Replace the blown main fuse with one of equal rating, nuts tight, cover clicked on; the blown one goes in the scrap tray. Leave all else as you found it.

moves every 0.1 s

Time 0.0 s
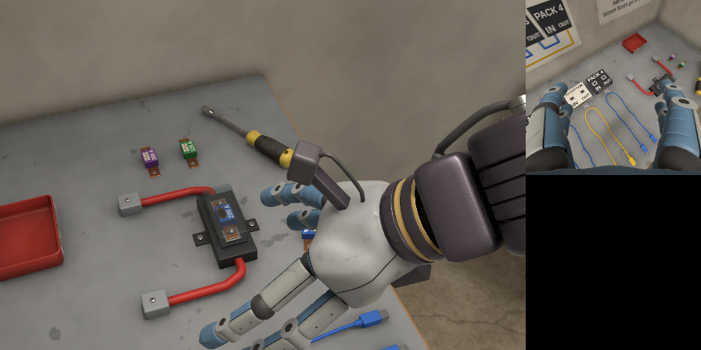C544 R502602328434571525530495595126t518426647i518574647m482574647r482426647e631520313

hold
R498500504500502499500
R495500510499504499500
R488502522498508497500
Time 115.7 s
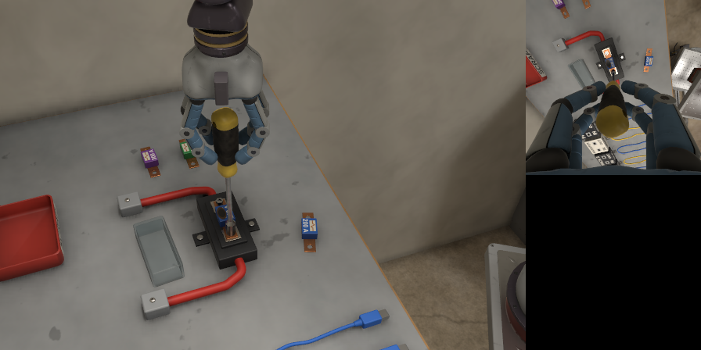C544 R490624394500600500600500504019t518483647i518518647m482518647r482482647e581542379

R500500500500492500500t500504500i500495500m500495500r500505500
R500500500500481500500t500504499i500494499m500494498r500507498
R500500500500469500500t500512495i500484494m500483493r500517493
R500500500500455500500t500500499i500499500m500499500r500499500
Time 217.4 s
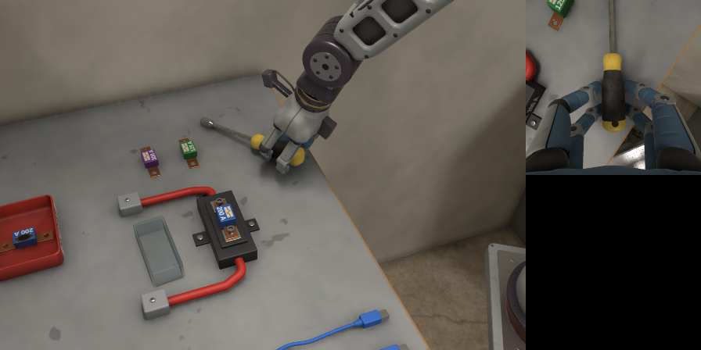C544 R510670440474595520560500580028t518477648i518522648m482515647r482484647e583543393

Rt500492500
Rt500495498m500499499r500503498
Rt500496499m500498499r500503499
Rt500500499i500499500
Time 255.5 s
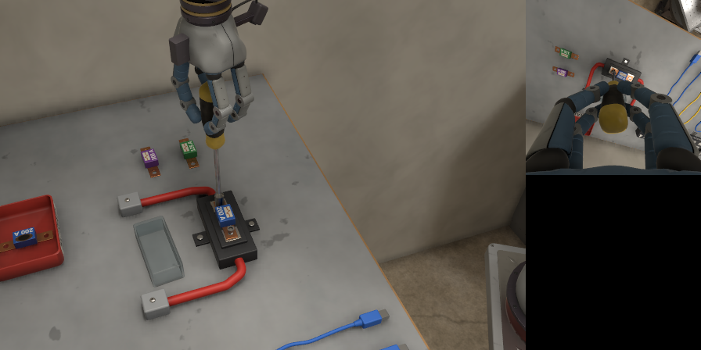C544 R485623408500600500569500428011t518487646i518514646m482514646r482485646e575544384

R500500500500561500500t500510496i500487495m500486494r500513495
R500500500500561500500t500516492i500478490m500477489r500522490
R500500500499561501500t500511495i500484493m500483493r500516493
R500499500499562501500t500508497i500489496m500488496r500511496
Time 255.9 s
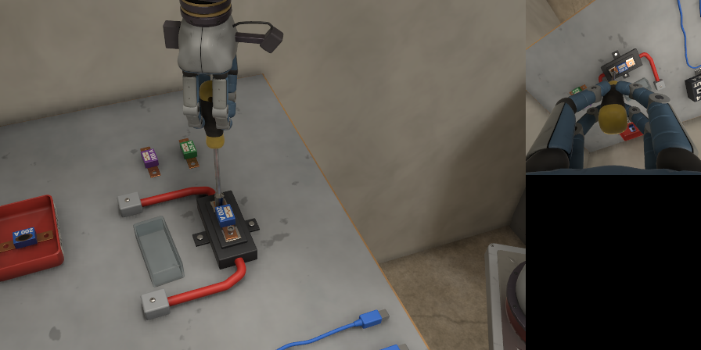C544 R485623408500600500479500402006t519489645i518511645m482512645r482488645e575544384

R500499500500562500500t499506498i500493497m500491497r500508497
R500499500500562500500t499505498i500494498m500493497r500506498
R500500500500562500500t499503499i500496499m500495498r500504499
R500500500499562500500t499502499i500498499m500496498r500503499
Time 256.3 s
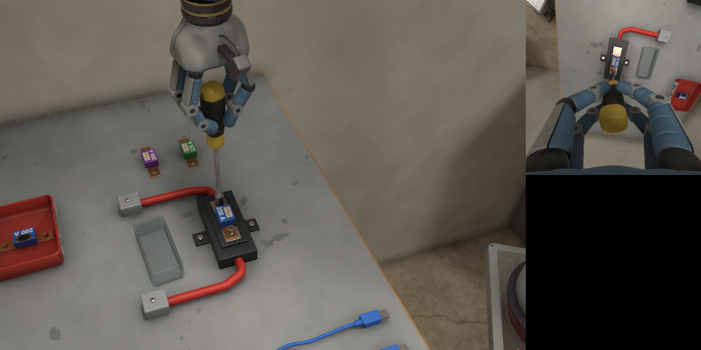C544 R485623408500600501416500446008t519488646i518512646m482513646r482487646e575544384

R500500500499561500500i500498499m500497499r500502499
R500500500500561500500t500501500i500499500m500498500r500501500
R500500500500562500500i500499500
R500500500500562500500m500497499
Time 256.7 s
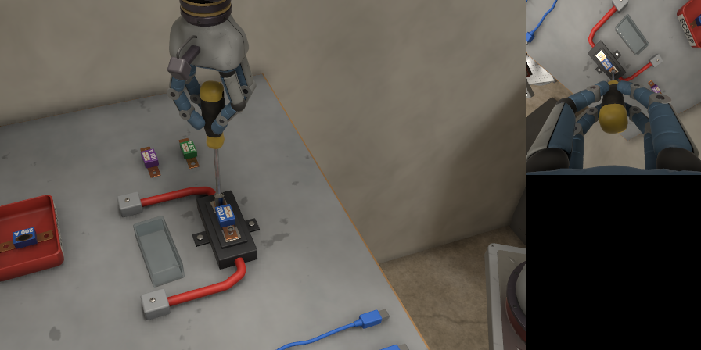C544 R485623408500600500409500542010t519487647i518513646m482514647r482486646e575544384

R500500500500562500500m500498499
R500500500500562500500i500499500
R500500500500561501500i501500500r500501500
R500500500500561501500t499501500m500499500
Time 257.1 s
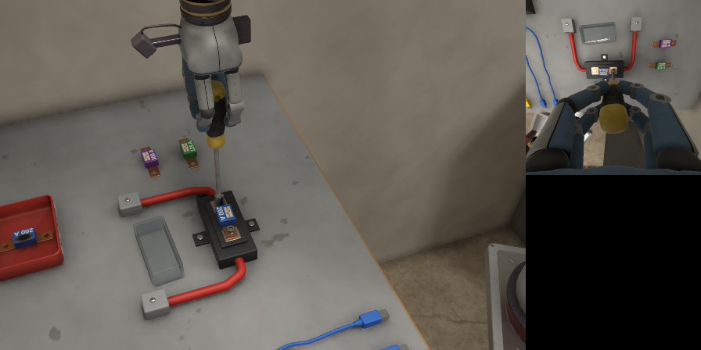C544 R485623408500600500465500594010t519487647i518513646m482514646r482486646e575544384

R500500500499562500500
R500500500499562500500
R500500500500562500500
R500500500500562500500r500500499
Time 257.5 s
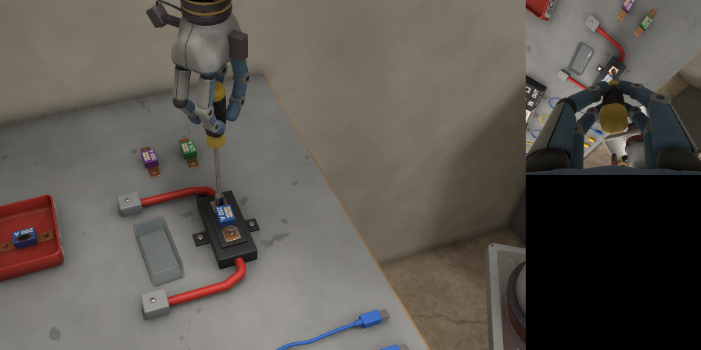C544 R485623408500600500560500580010t518487647i518513646m482515647r482486647e575544384

R500501500500562500500
R500500500500559500500
R500500500500548500500
R500500500500535500500
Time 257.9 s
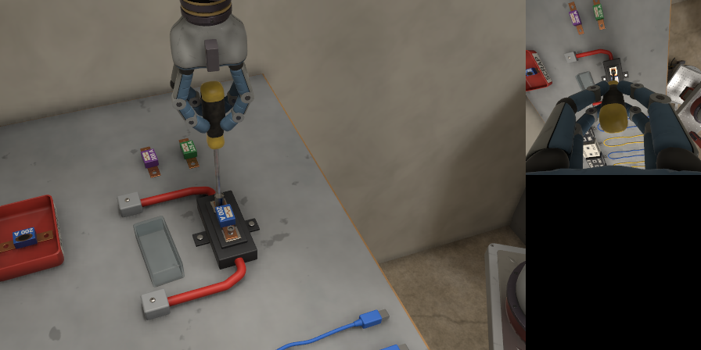C544 R485623408500600500599500511010t518487647i518513646m482514647r482485646e575544384

R500500500500519500500
hold
hold
hold
Rt500500499m500499500
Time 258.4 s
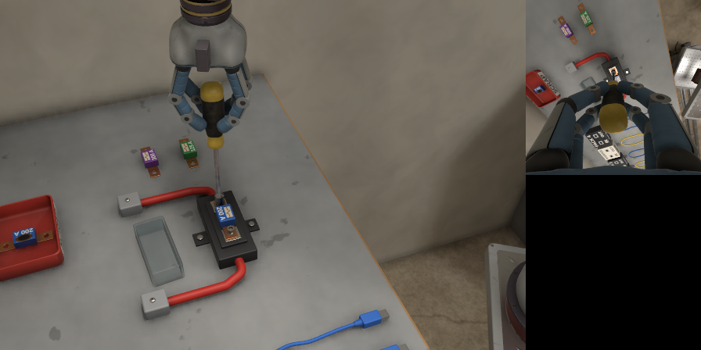C544 R485623408500600500600500494010t518487647i518513646m482514647r482485646e575544384

R500500500500499500500t500499500m500500501
R500500500500496500500i500501500m500501500r500499500
R500500500500492500500
R500500500500481500500t500499500i500502500m500502500r500498500
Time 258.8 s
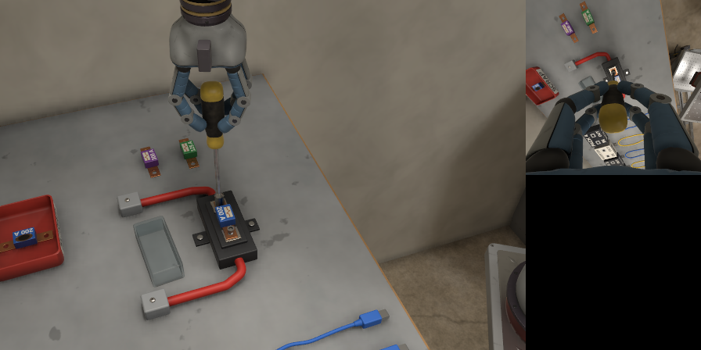C544 R485623408500600500600500498012t519486647i518514646m482515647r482485646e575544384

R500500500500469500500t500498500i500502500m500502500r500498500
R500500500500455500500t500494500i500506500m500506500r500494500
R500500500500445500500t500492500i500507500m500507500r500493500
R500500500500440500500t500494500m500505500
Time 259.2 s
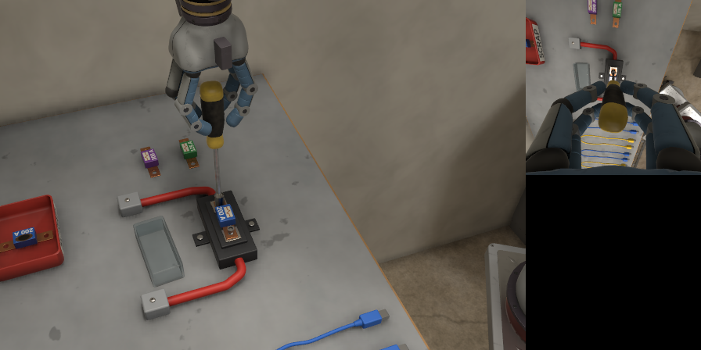C544 R485623408500600500582500557022t519481647i518519646m482520647r482479646e575544384

R500500500500439500500t500498500m500502500r500498501
R500500500500438500500r500501501
R500500500500438500500
R500500500501438500500
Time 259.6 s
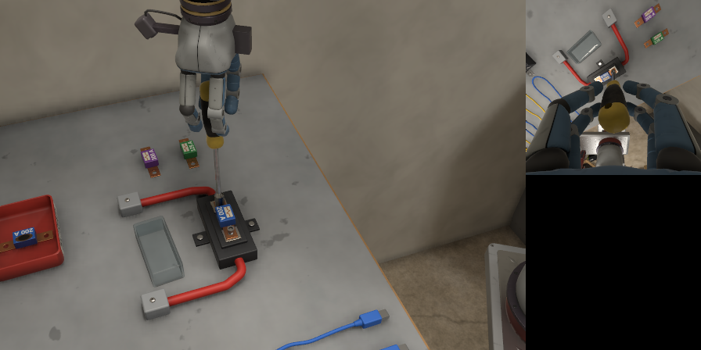C544 R485623408500600500508500600028t519478647i518522646m482522647r482478647e575544384

R500500500501438500500
R500500500500439500500
R500500500500439500500
R500500500500438500500
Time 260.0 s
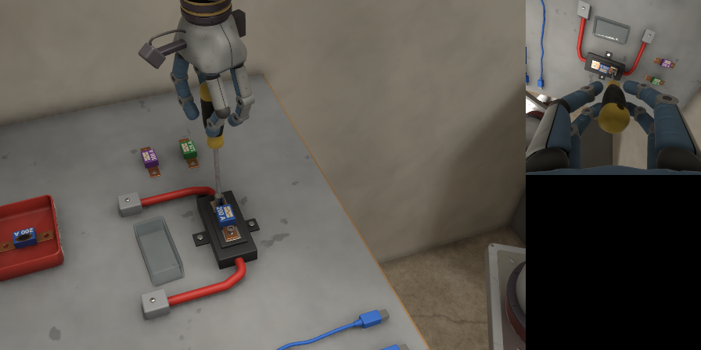C544 R485623408500600500436500576028t519478647i518522646m482522647r482478647e575544384

R500500500500438500500
R500500500500439500500
R500500500501439500500
R500500500501438500500
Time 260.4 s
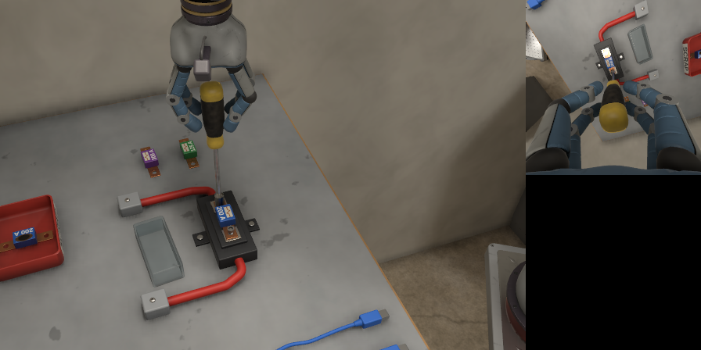C544 R485623408500600500400500498028t519478647i518522646m482522647r482478647e575544384

R500500500500438500500
R500500500500438499500
R500500500501438500500
R500500500501439500500
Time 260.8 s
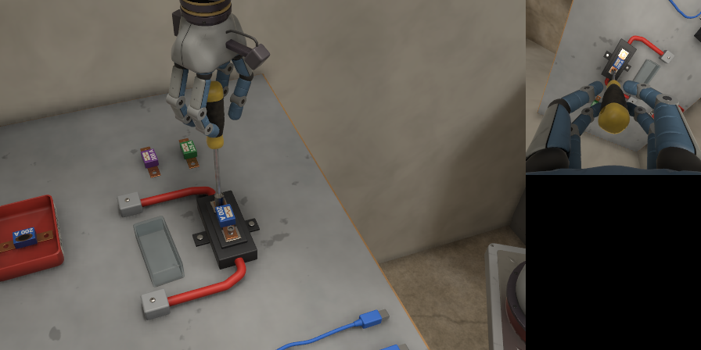C544 R485623408500600500439500421028t519478647i518522646m482522647r482478647e575544384

R500500500500439500500
R500501500500438499500
R500500500500438500500
R500500500501438500500
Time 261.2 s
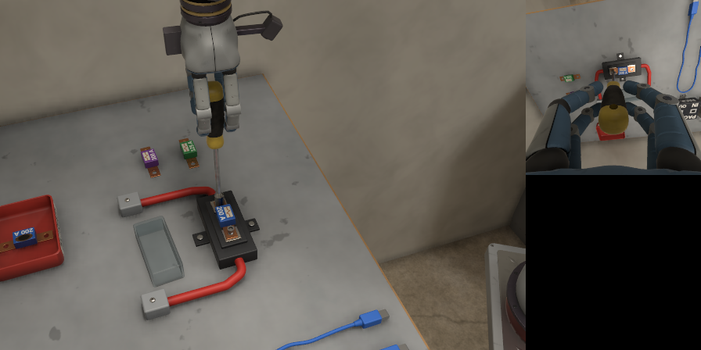C544 R485623408500600500534500406028t519478647i518522646m482522647r482478647e575544384

R500500500501441500500
R500500499500452500500
R500500500500465500500
R500500500500481500500
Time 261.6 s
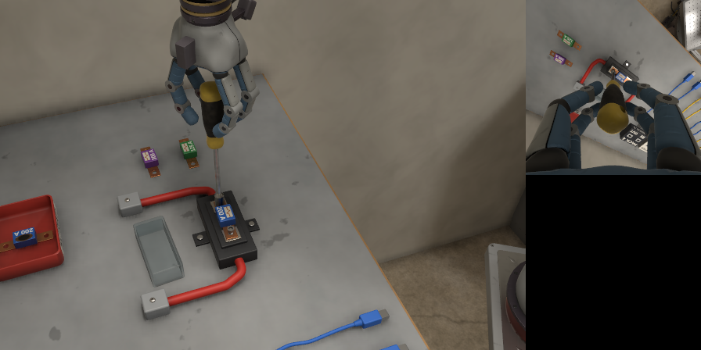C544 R485623408500600500587500451028t519478647i518522646m482522647r482478647e575544384

R500500500
hold
hold
Rt500504500i500497501m500495500r500504500
R500500500500501500500t500506500i500496501m500494500r500506500
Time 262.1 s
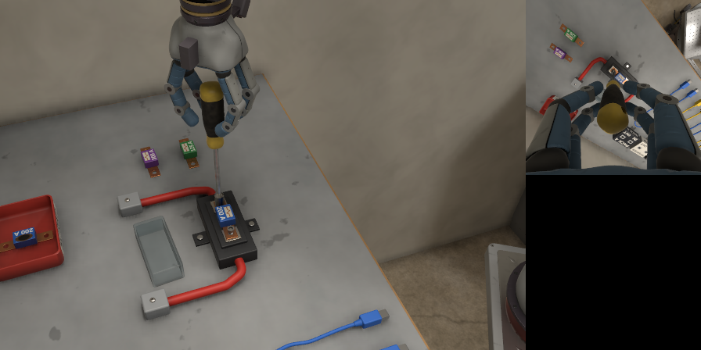C544 R485623408500600500590500456026t519479647i518522647m482521647r482479647e575544384

R500500500500504500500t500506500i500495500m500494500r500506500
R500500500500508500500t500502499m500498499r500502499
R500500500500519500500t500508497i500488496m500488496r500511496
R500500500500531500500t500501500i500498500m500498500r500502500
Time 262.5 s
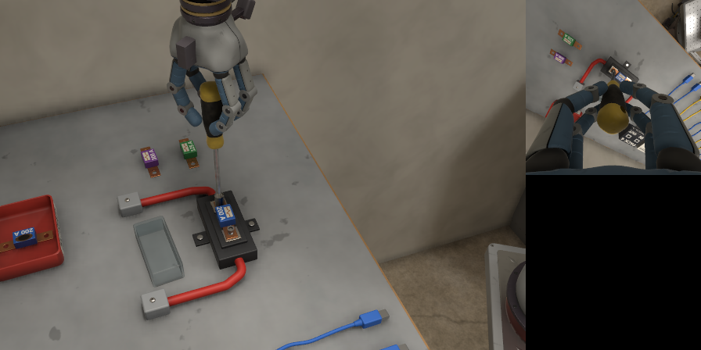C544 R485623408500600500585500448016t519485646i518517647m482516646r482484646e575544384

R500500500500545500500t500503499i500494498m500494498r500505498
R500500500500555500500t500512494i500483492m500482491r500517492
R500500500500560500500t500519490i500475486m500473485r500525486
R500500500500562500500t500514494i500482491m500479490r500519491
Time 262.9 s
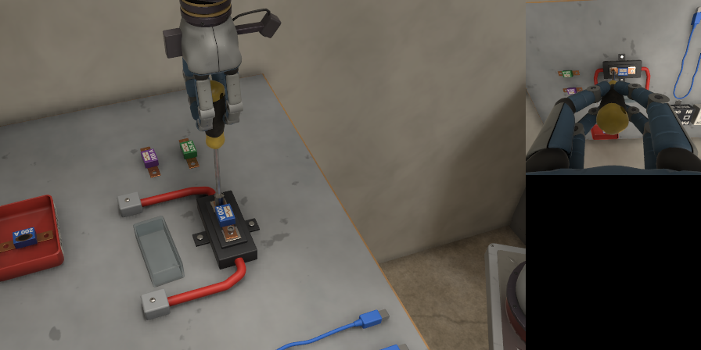C544 R485623408500600500533500406004t519489645i518509644m482511645r482490644e575544384

R500499500499562500500t499511495i500486493m500483492r500515493
R500499500499562501500t499509496i500488495m500485493r500513494
R500499500500562500500t499508497i500490496m500487494r500511495
R500499500500562500500t499507497i500492496m500489495r500510496
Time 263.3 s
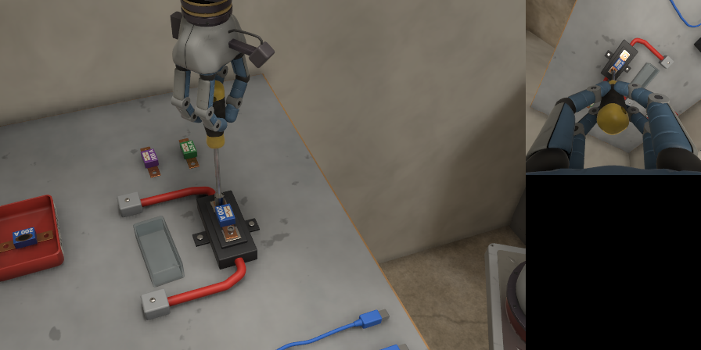C544 R485623408500600500438500422004t519489645i518509644m482510645r482491644e575544384

R500500500500561500500t499506498i500493497m500490496r500508497
R500500500500561500500t499504498i500495498m500492497r500506498
R500500500499562500500i500496498m500493497r500505498
R500500500500562501500t500503499i500498500m500494498r500504499
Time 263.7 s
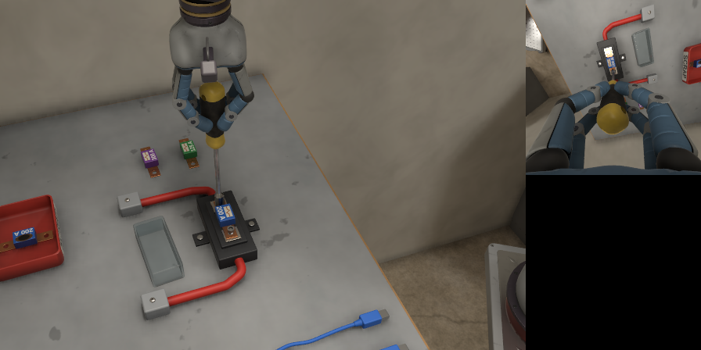C544 R485623408500600500400500499005t519488645i518509644m482511645r482490645e575544384

R500500500500562500500t500503499m500495498r500503499
R500500500500562500500t500504498i500496498m500493497r500505498
R500500500499562500500t499503498i500497498m500494497r500504498
R500500500500561501500t499502499i500498499m500495498r500503499
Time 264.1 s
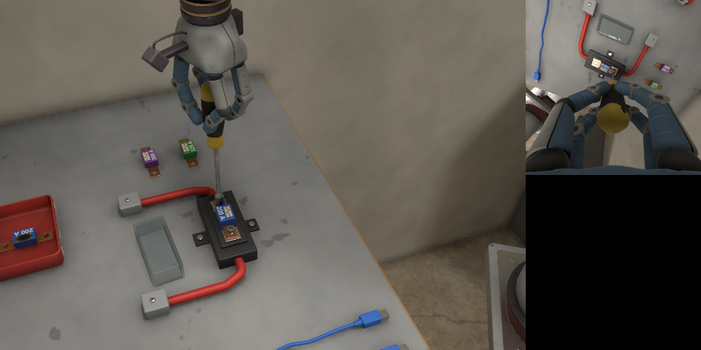C544 R485623408500600500437500577006t519488645i518510644m482511645r482490645e575544384

R500500500500561500500t499504499i500497499m500493497r500504498
R500499500500562500500t500508497i500491497m500488495r500510496
R500499500500562500500t500511496i500487495m500484493r500514494
R500500500500562500500t500509496i500489495m500486494r500511495
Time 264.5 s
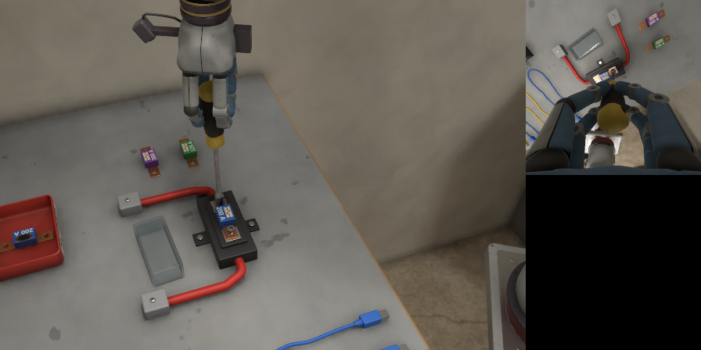C544 R485623408500600500509500600005t519489645i518509645m482511645r482490645e575544384

R500500500500562500500t499506498i500493497m500490496r500508497
R500499500500562501500t499503499i500497499m500494498r500504499
R500499500500561501500t499501500i501500500m500496499r500501500
R500500500499559500500t499500499i500501500m500498499r500499500
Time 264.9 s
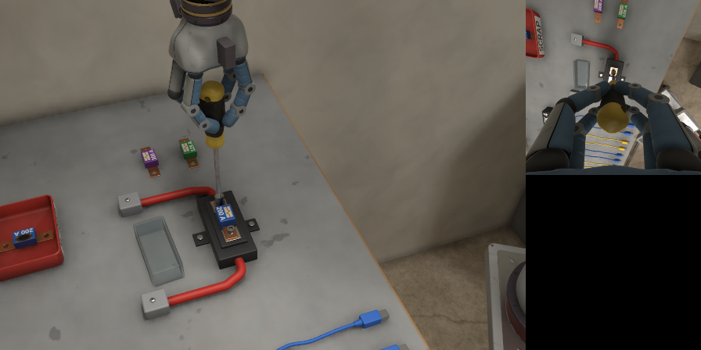C544 R485623408500600501589500546006t519488646i518510645m482511646r482490645e575544384

R500500500499549500500t499500499i500502500m500499499r500498500
R500500500500535500500t500499500i500503501m501500500
R500500500500519500500t500502499i500501500m500498499r500501499
R500500500t500506498i500495498m500493497r500506498
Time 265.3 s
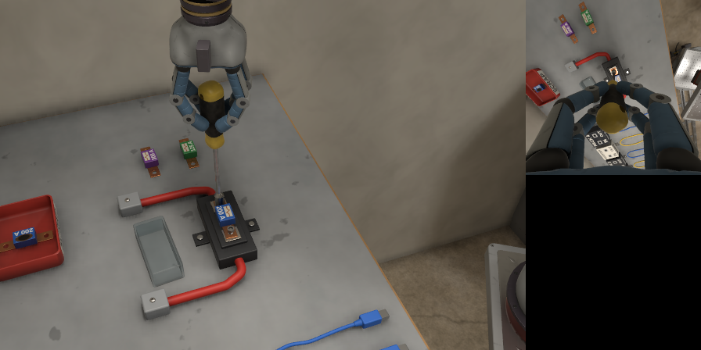C544 R485623408500600500600500494010t519487646i518512645m482512646r482489645e575544384

Rt500510496i500488495m500487495r500511496
Ri500487494m500486494r500511495
Ri500490496m500488495r500509497
Rt499506497i500493497m500491496r500506497
Rt499504498i500496498m500494497r500504498
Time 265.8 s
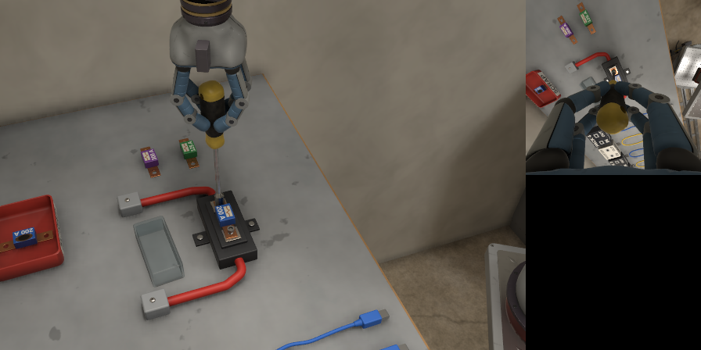C544 R485623408500600500600500494005t519488645i518510644m482511645r482490645e575544384

Rt500501499i500498499m500498499r500502499
R500499500500499500500t501500500i500500499m500500501r500501500
R500499500500496500500t500499500i500501500m500501500r500499500
R500500500500492500500
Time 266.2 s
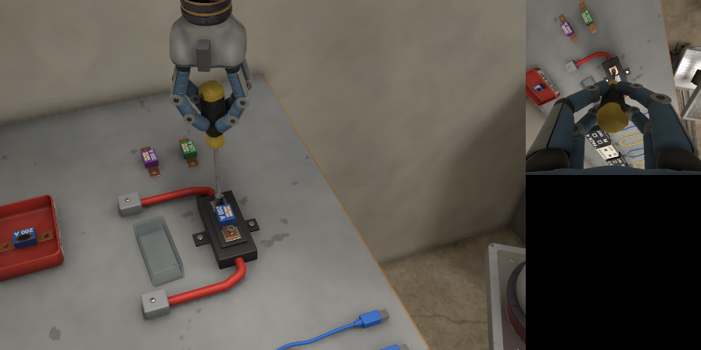C544 R485623408500600500600500498009t520487645i518511645m482512646r482489645e575544384

R500500500500481500500i500501500m500501499r500499500
R500500500501469500500t500497500i500503500m500503500r500497500
R500500500501458500500t500493501i500508501m500508501r500492501
R500500500500450500500t499491501i500509501m500509501r500490501
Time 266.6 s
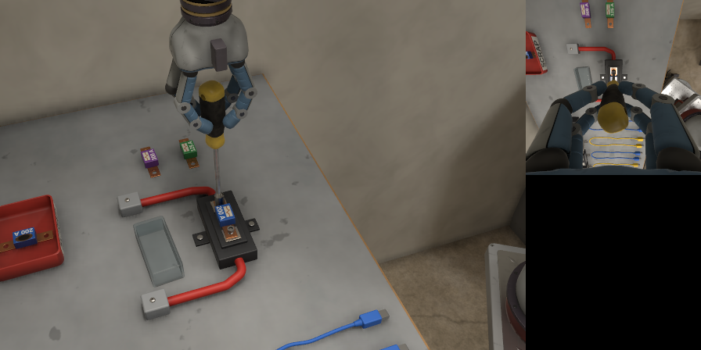C544 R485623408500600500589500545019t519482646i518517645m482517646r482484645e575544384

R500500500500446500500t499495501m500506501r500493501
R500500500500444500500i500503501
R500500500501444500500
R500500500501445500500
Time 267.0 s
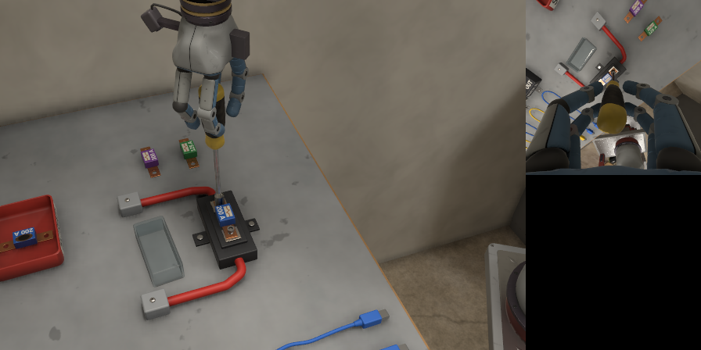C544 R485623409500600501530500595027t518478646i518521646m482521646r482479646e575544384

R500500500500445500500
R500500500500445500500
R500500500500445500500
R500500500501445500500
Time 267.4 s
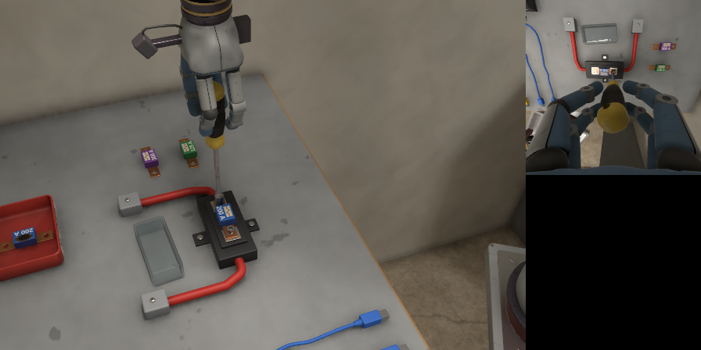C544 R485623408500600500453500588027t518478646i518521646m482521646r482479646e575544384

R500500500501444500500
R500500500500444500500
R500500500500445499500
R500500500500445499500
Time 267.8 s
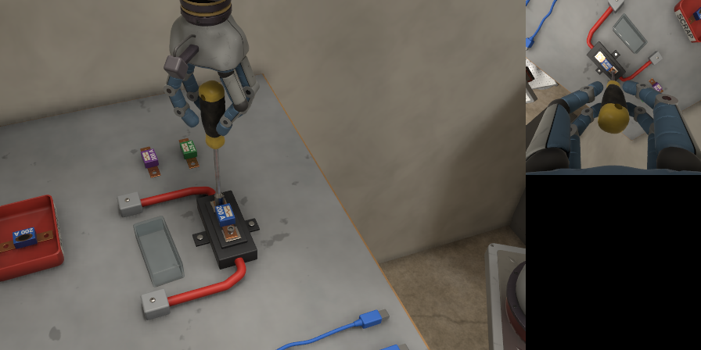C544 R485623408500600500404500527027t518478646i518521646m482521646r482479646e575544384

R500500499500445500500
R500500500500446500500
R500500500501455500500
R500500500500467500500
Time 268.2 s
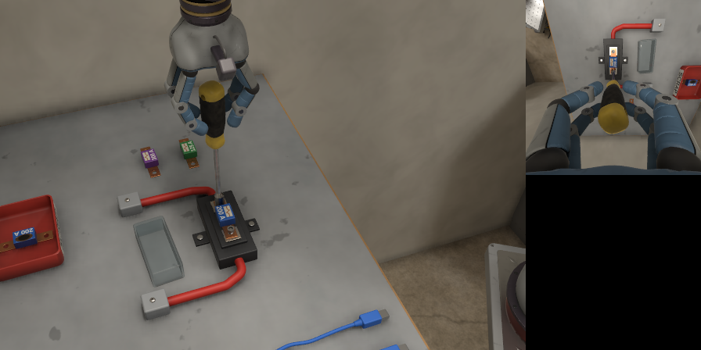C544 R485623408500600501409500459027t518478646i518521646m482521646r482479646e575544384

R500500500500482500500
hold
hold
Rt500501500i500499500m500499500r500500501
R500500500500501500500t500505500i500496500m500496500r500504500
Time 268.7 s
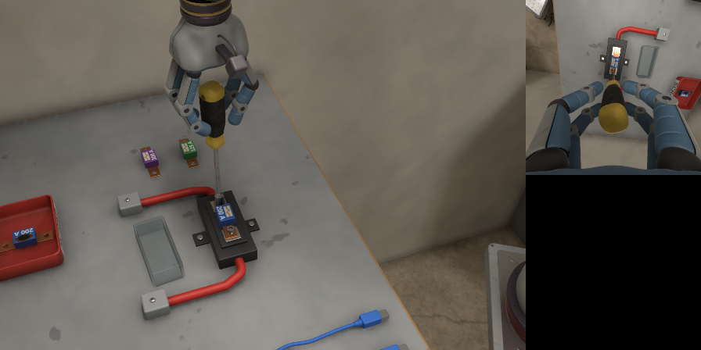C544 R485623408500600500414500449026t518479646i518521646m482521646r482479646e575544384

R500500500500504500500i500496500r500504500
R500500500500508500500t500505500i500496500m500496500r500505500
R500500500500519500500t500504500i500496500m500496500r500504500
R500500500500531500500t500506498i500491497m500491497r500509497
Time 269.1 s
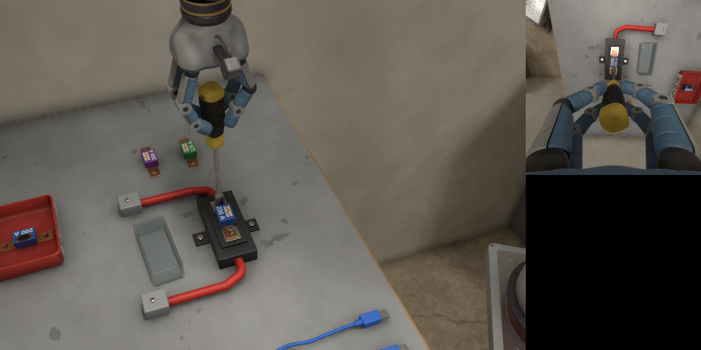C544 R485623408500600500408500462016t518485647i518516646m482517646r482484646e575544384

R500500500500542500500t500516493i500477490m500477490r500522490
R500500500500550500500t500524487i500467481m500466481r500533481
R500500500500554500500t500521489i500472484m500471484r500528484
R500499500499555501500t500516492i500478488m500477488r500523488
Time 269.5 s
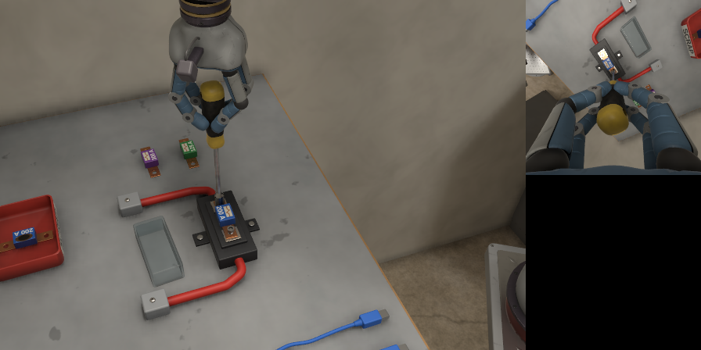C544 R485623408501600501404500529002t519491644i518509644m482509644r482490644e575544384

R500499500500556501500t499511495i500483492m500483492r500517492
R501499500500556500500t499508497i500488495m500488495r500513495
R500499499499555500500t499506498i500491496m500491496r500510496
R500500500499555500500t499504499i500494498m500494498r500507498
